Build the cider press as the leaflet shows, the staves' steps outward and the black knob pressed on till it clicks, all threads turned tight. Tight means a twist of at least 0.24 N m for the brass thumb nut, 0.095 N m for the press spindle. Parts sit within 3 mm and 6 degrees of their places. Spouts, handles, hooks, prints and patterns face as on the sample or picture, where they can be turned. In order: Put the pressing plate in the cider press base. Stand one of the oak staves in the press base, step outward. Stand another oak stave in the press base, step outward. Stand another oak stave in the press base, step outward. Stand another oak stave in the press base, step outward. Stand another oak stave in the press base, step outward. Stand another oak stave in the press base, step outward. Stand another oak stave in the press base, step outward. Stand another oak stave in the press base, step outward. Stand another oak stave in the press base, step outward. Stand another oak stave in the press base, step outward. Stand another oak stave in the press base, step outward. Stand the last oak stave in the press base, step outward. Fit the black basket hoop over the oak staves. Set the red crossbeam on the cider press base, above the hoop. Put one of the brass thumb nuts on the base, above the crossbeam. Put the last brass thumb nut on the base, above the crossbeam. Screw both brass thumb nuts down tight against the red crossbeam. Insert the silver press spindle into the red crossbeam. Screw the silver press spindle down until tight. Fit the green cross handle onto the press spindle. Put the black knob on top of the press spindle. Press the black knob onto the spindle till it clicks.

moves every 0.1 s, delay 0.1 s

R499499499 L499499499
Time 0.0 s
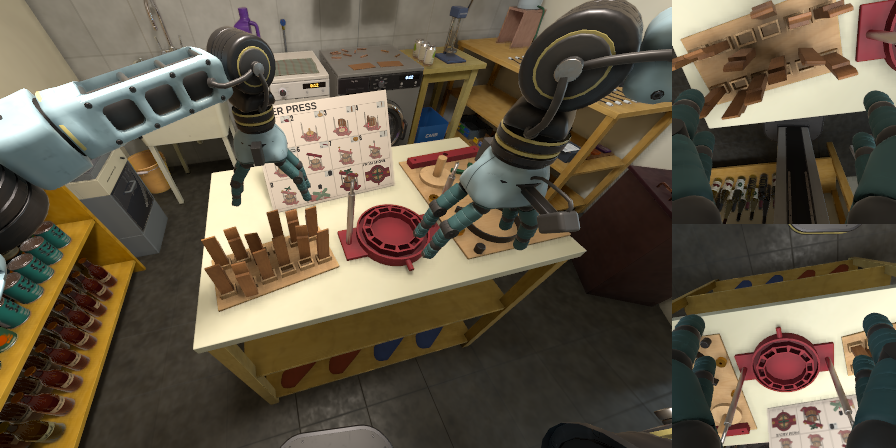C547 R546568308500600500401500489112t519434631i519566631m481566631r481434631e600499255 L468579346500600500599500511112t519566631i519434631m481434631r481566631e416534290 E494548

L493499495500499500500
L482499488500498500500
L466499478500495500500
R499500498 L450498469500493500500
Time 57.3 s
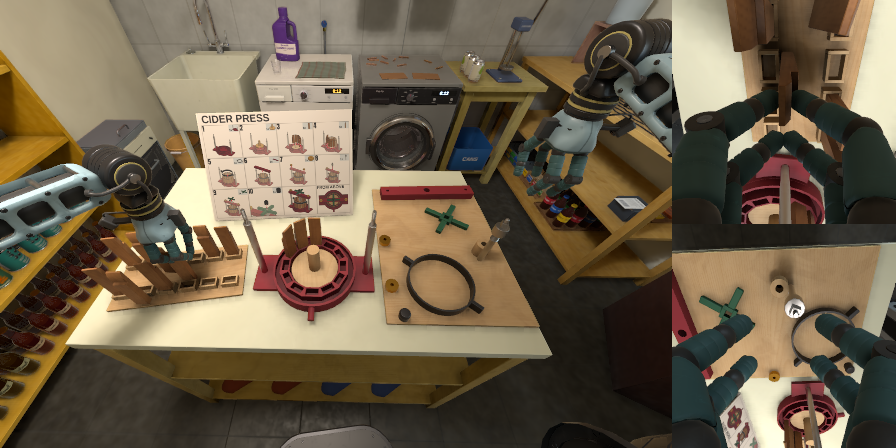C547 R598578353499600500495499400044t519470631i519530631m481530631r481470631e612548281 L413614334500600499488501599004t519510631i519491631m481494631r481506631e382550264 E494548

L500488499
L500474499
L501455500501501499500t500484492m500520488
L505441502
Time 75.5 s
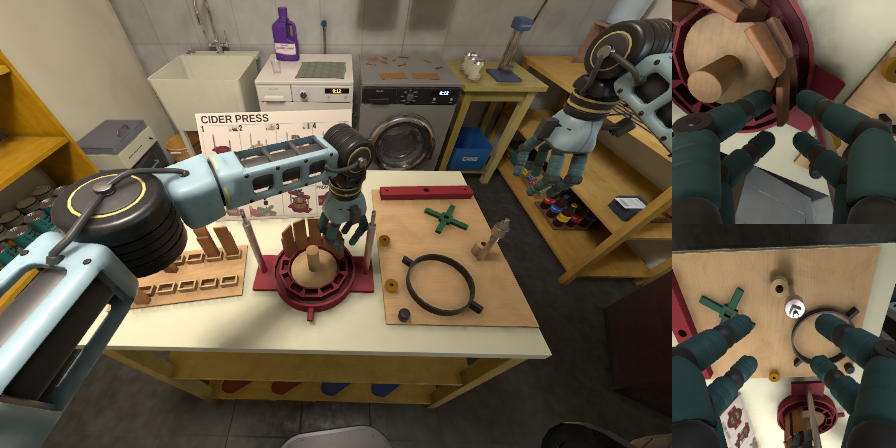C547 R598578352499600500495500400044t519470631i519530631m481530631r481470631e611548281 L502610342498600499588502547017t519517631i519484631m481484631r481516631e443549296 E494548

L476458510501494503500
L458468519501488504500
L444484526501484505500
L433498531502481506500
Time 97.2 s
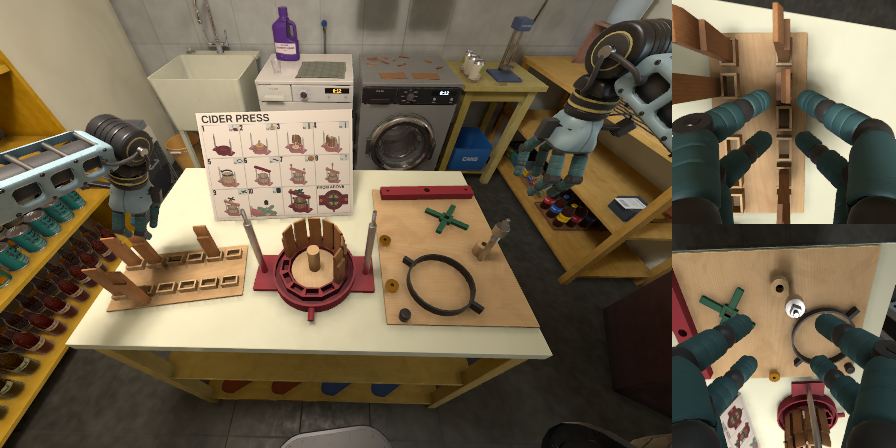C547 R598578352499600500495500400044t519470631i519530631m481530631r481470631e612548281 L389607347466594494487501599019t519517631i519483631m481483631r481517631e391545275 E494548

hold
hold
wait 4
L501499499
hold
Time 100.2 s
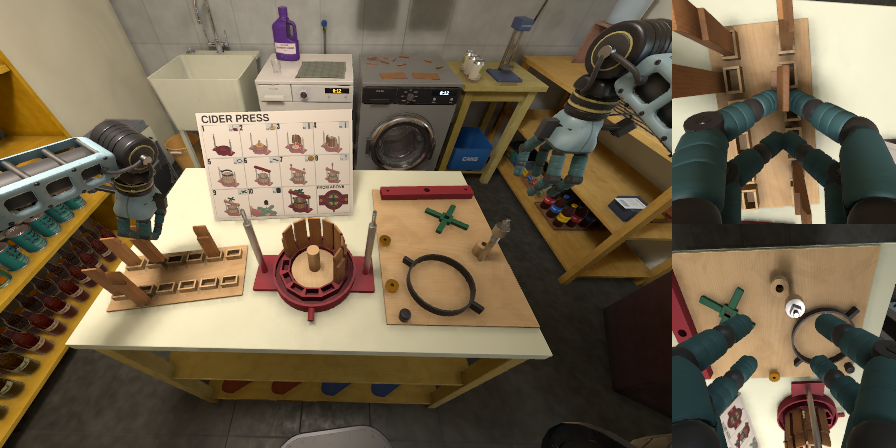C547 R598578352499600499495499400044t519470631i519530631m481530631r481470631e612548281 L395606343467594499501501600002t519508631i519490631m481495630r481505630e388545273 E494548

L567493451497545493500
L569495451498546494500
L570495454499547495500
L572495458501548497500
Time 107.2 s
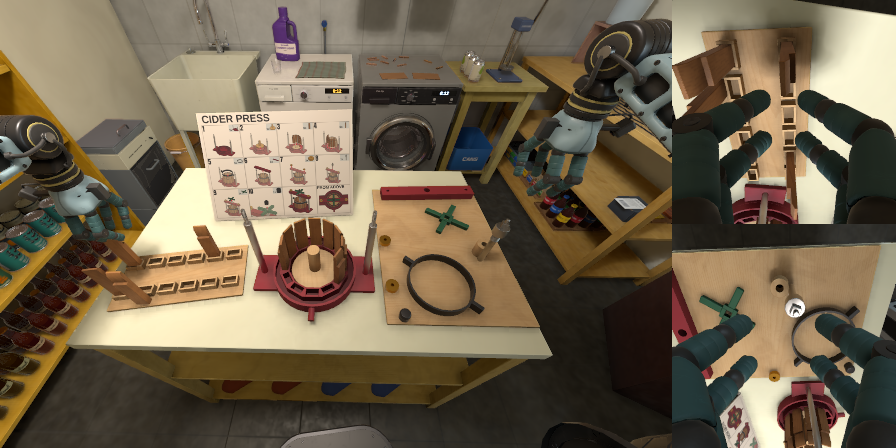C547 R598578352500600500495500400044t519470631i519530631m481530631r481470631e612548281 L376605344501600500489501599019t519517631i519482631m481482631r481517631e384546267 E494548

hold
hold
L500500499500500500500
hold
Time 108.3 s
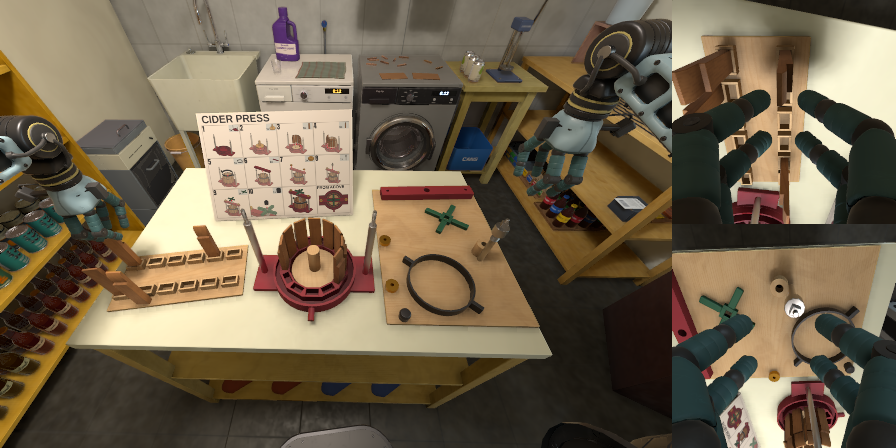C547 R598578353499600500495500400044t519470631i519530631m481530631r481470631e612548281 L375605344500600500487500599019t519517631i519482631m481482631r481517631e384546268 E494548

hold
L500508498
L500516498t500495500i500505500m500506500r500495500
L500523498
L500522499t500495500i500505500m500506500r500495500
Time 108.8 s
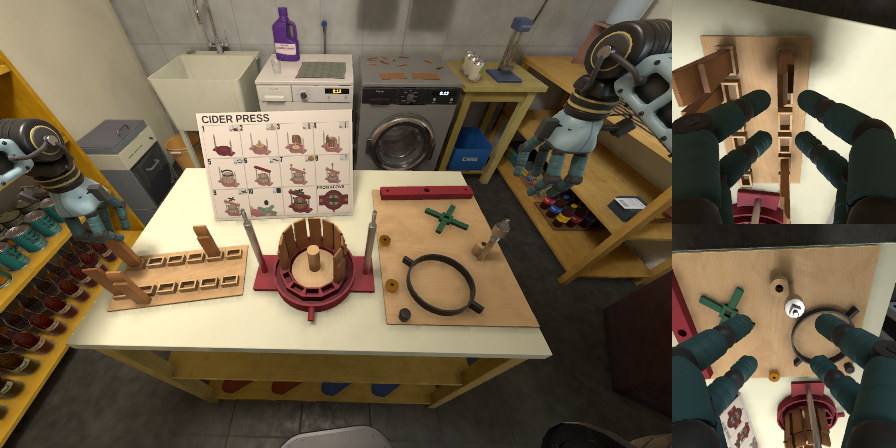C547 R598578353499600500495500400044t519470631i519530631m481530631r481470631e612548281 L375608344500600500487500599018t519517631i519483631m481483631r481517631e384547268 E494548

L501516499t500495500i500505500m500506500r500495500
Lt500495500i500505500m500506500r500495500
Lt500495500i500505500m500506500r500495500
Lt500500499i500500499m500505500r500495500
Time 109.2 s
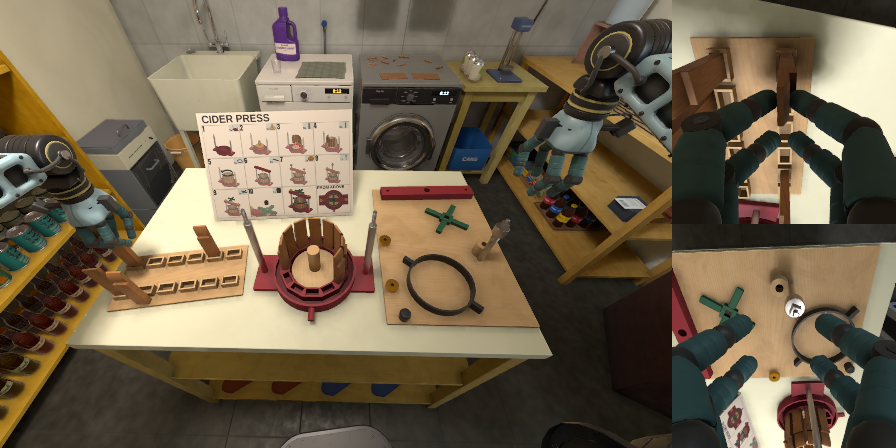C547 R598578353499600500495500400044t519470631i519530631m481530631r481470631e612548281 L375613344500600500487500599006t519510631i519488632m481491631r481510631e384549268 E494548

Lt500498499i500503499m500502499r500497500
Lt500492497i500512495m500509495r500492496
Lt500486494i500520491m500517490r500483491
L500497499t500483491i500526486m500523486r500478486
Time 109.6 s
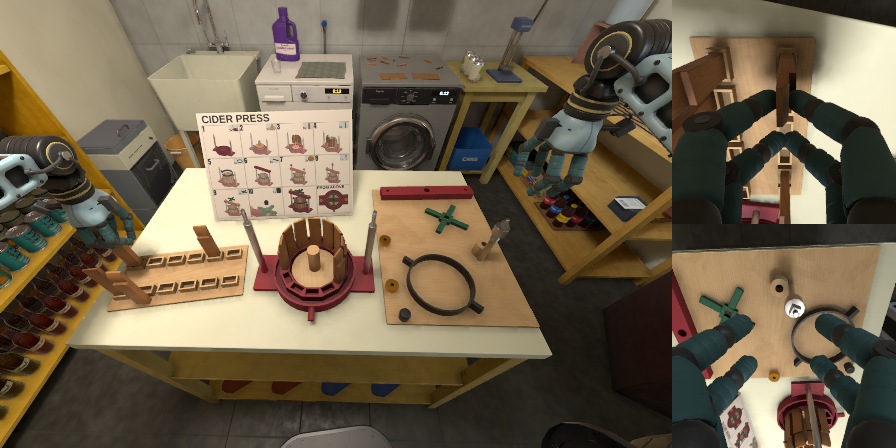C547 R598578353499600500495500400044t519470631i519530631m481530631r481470631e612548281 L375614344500600500487500599004t519509631i519489631m481495631r481507631e384549268 E494548

L500487498t500484492r500479487
L503476497501502500500
L519470492501514500500
L539472485500528500500
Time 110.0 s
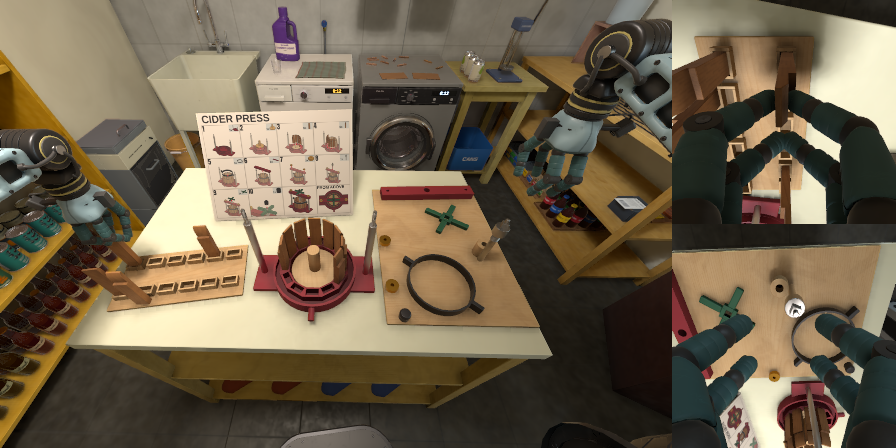C547 R598578352499600500495499400044t519470631i519530631m481530631r481470631e612548281 L375609343500600500488500599002t519508631i519489631m481495630r481506630e384548267 E494548

L558480478500541500500
L570488474500549500500e492491486
L575493473500553500500e495495491
L577495472500555500500e499496498
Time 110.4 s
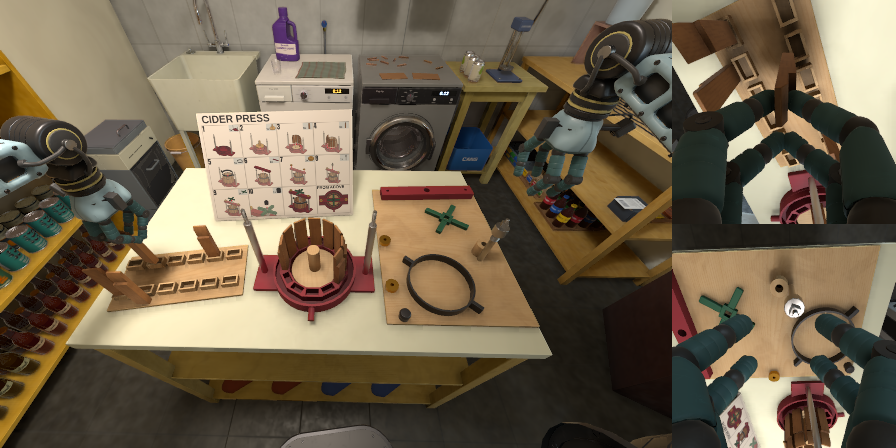C547 R598578353499600500495499400044t519470631i519530631m481530631r481470631e612548281 L393603337499600501532499595002t519508631i519489631m481495630r481506630e380545262 E494548

L578496473499555500500e503498505
L579496475499555499500e508496513
L579496478499556499500e512495519
L580496481500556499500
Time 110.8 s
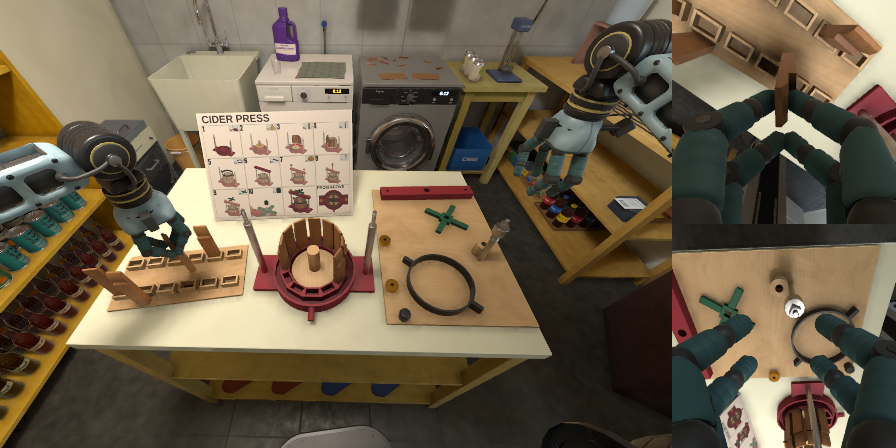C547 R598578353499600499495499400044t519470631i519530631m481530631r481470631e612548281 L418602329499600501581500559002t519508631i519489631m481495630r481506630e380544262 E494548

L580496484500556500500
L581496486500556500500
L581496488499556500500
L582496491499556500500
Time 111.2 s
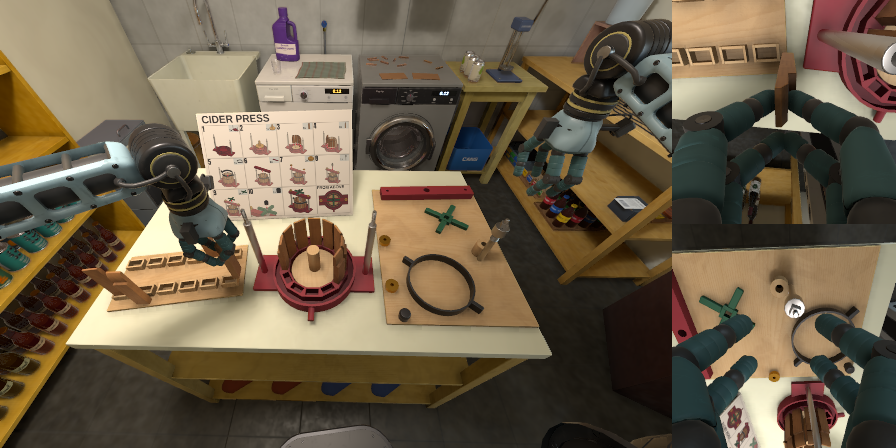C547 R598578353500600500495500400044t519470631i519530631m481530631r481470631e612548281 L444601324498600502600502500002t519508631i519489631m481495630r481506630e387542271 E494548

L582496493500555500500e549496541
L582496494500555500500e555496539
L580496494500554500500e559496535
L575498494500551500500e560499530
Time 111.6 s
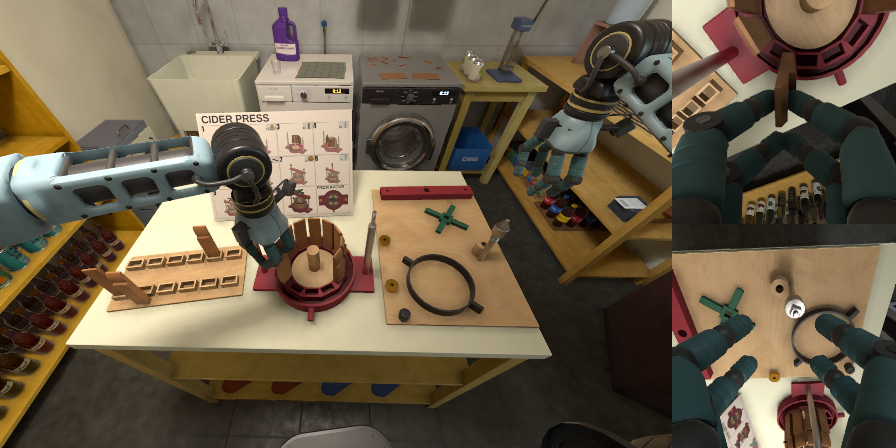C547 R598578353500600500495500400044t519470631i519530631m481530631r481470631e612548281 L471599322498600502581503441002t519508631i519489631m481495630r481506630e401541284 E494548

L557506495500539500500
L536514497500525499500
L517514498
hold
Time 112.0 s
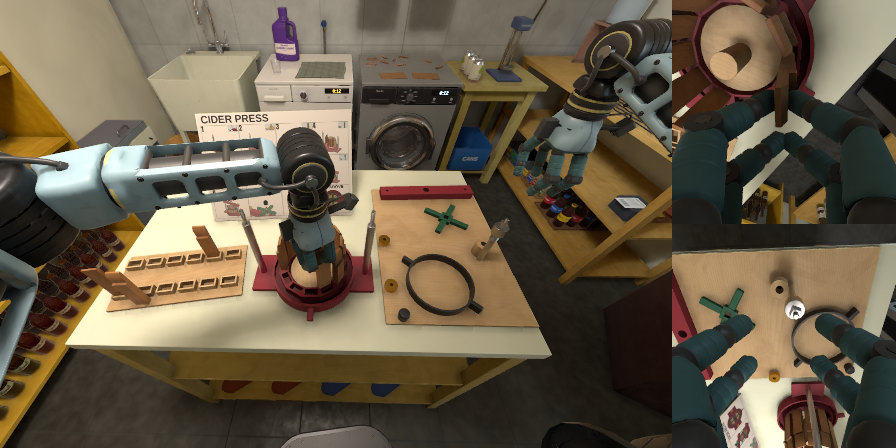C547 R598578353499600500495500400044t519470631i519530631m481530631r481470631e611548281 L488601321498600502550503413002t519508631i519489631m481495630r481506630e417541292 E494548

hold
hold
hold
hold
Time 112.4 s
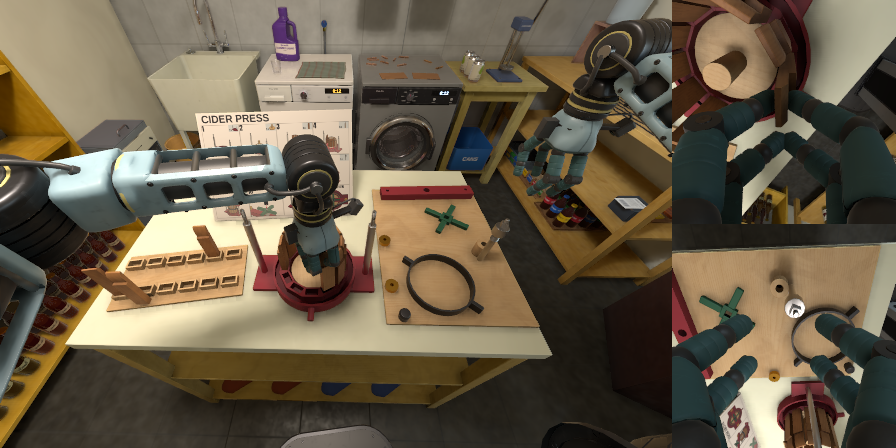C547 R598578353499600500495500400044t519470631i519530631m481530631r481470631e611548281 L490603321499600502548502412002t519508631i519489631m481495630r481506630e419542292 E494548

L498502498501500500500
L497504498
L497505497
L498505498
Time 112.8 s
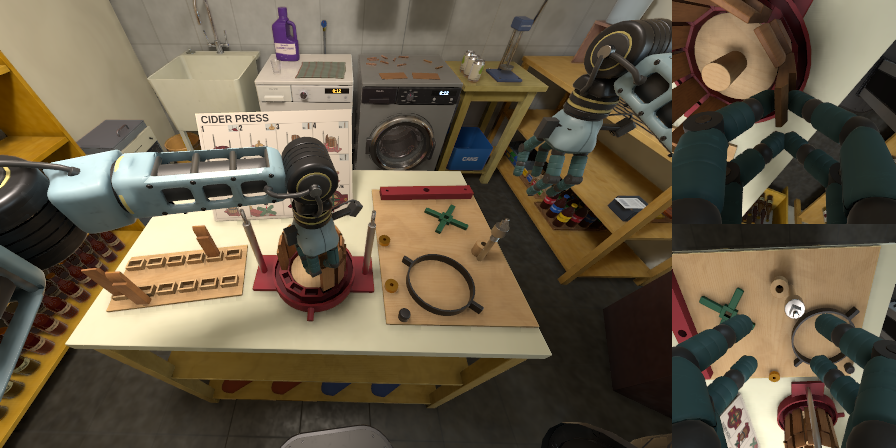C547 R598578353499600500495499400044t519470631i519530631m481530631r481470631e611548281 L489604321499600503548503413002t519508631i519489631m481495630r481506630e418543292 E494548

L499505498
L500505499
L500504499
hold
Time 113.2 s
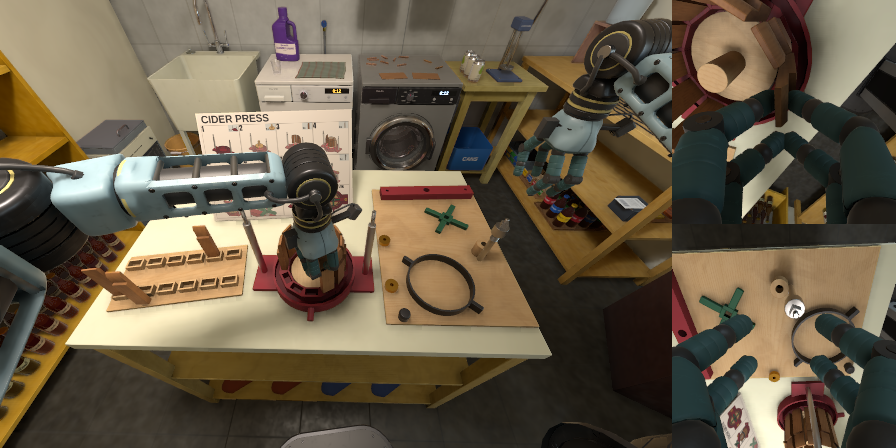C547 R598578353499600500495500400044t519470631i519530631m481530631r481470631e611548281 L489606321499600503548503413002t519508631i519489631m481495630r481506630e418543292 E494548

hold
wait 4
L498499499
hold
hold
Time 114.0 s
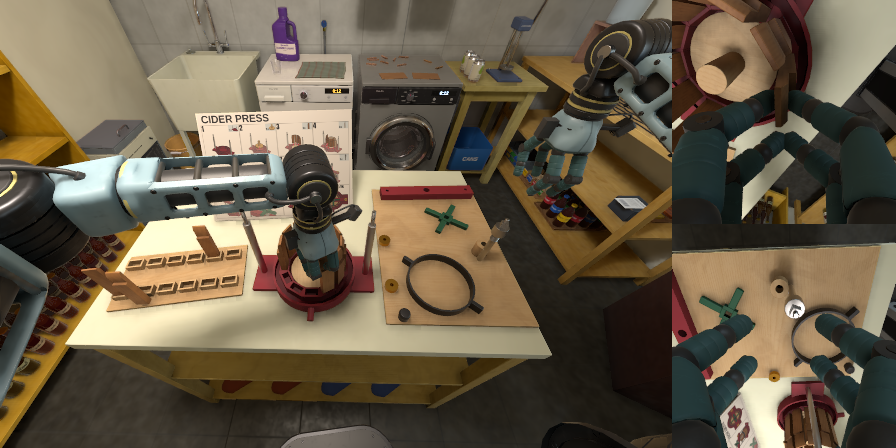C547 R598578353499600500495500400044t519470631i519530631m481530631r481470631e611548281 L489606321499600503548503413002t519508631i519489631m481495630r481506630e418544292 E494548

Lt500486493i500526485
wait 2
L499504499
L499509499
L499513499
L499513499
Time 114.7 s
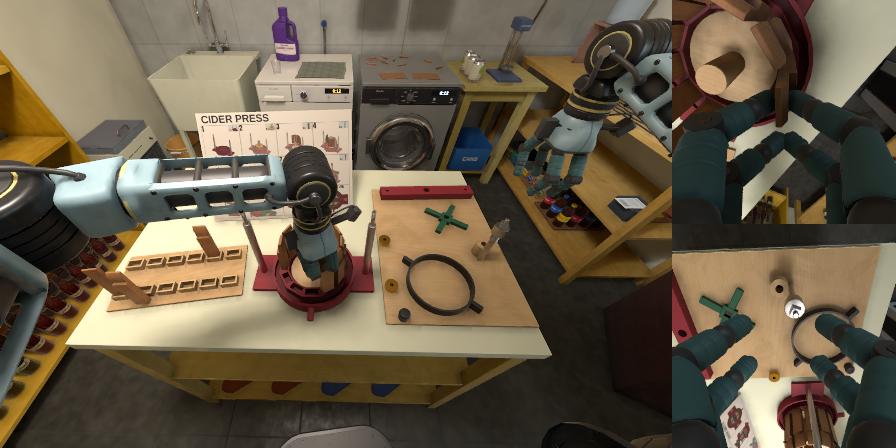C547 R598578353499600500495500400044t519470631i519530631m481530631r481470631e611548281 L489607321499600503548503412002t519508631i519490631m481495630r481506630e418544293 E494548

hold
L499504498t500489495i500520490m500517491r500484491
Lt500496498i500507497m500506497r500495497
Lt500501500i500499500m500499500r500501500
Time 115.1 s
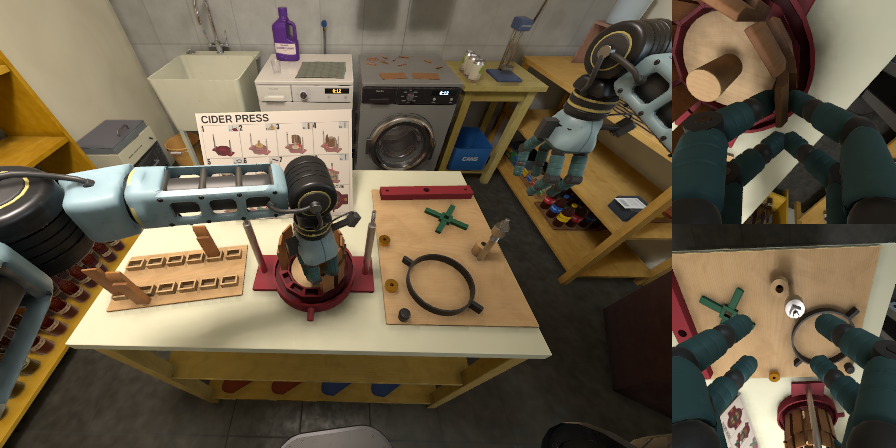C547 R598578353499600500495500400044t519470631i519530631m481530631r481470631e611548281 L489611321499600503548503413002t519508631i519490631m481495630r481506630e418546293 E494548

Lt500503500i500497500m500497500r500503500
Lt500505500i500495500m500495500r500504500
Lt500506500i500495499m500493500r500506500
Lt500504500i500497499m500493500
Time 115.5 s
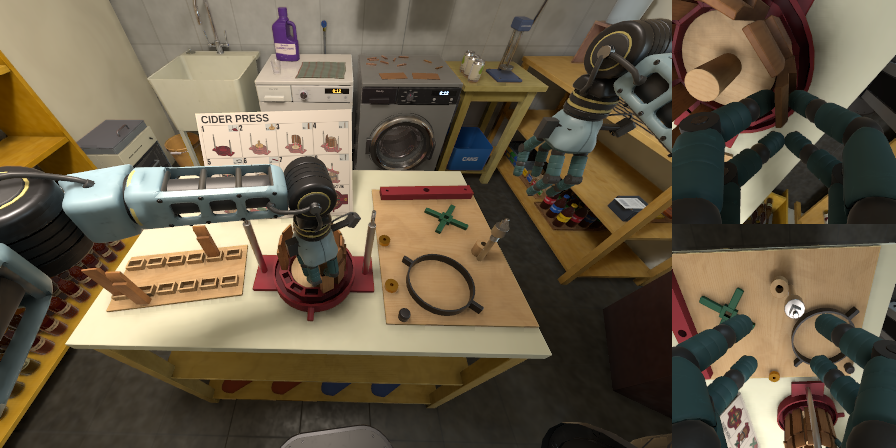C547 R598578353499600500495500400044t519470631i519530631m481530631r481470631e611548281 L489611321499600503548503413009t519511631i519487631m481492630r481509630e418546293 E494548

Li500500499
L499497499t500503500i500499500m500494500r500505500
L499487499
L496476499500501500500
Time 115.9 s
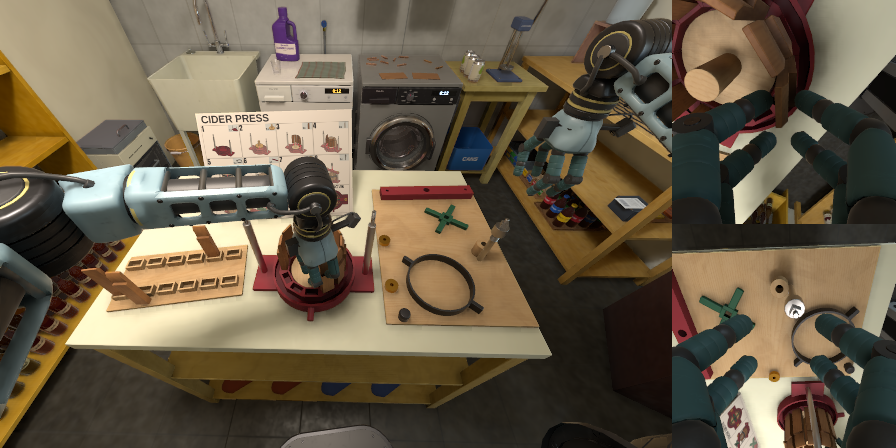C547 R598578353499600500495500400044t519470631i519530631m481530631r481470631e611548281 L489611321499600503548503413016t519516631i519484631m481485630r481514631e418546293 E494548

L480471495500503500500
L460474490500505500500
L440483486500507500500
L427492483499509500500
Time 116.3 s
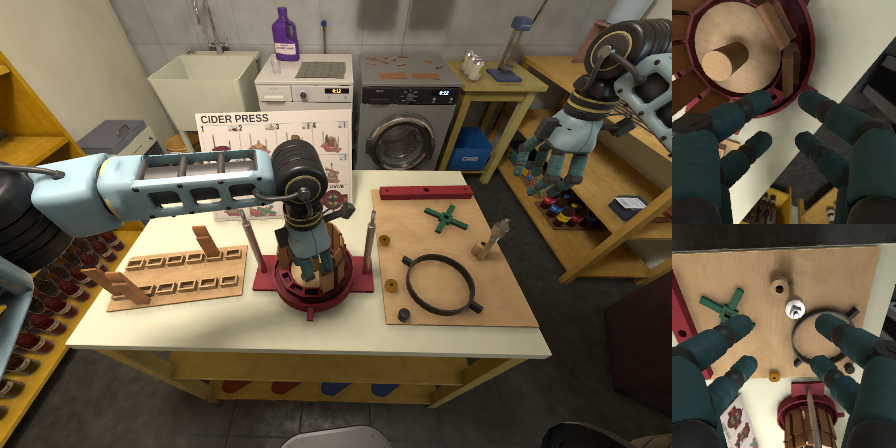C547 R598578352499600499495499400044t519470631i519530631m481530631r481470631e611548281 L484603320499600503546503411019t519518631i519483631m481482631r481517631e413542290 E494548

L421498485499510500500
L419501489499511500500e442503452
L420501499499511500500e452503453
L421501511498512501500
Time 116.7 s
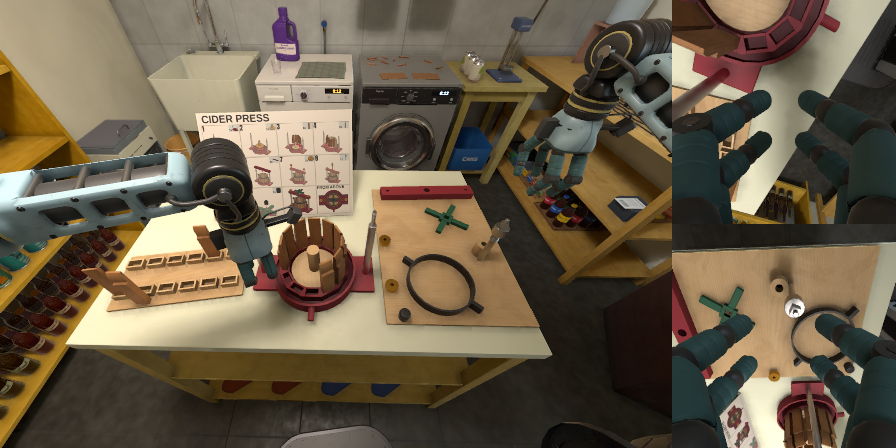C547 R598578353499600499495499400044t519470631i519530631m481530631r481470631e612548281 L460601316500600503536503407019t519518631i519483631m481482631r481517631e393543278 E494548

L426501527498512501500
L431502540499512501500
L439502552499511501500
L446501560500510501500
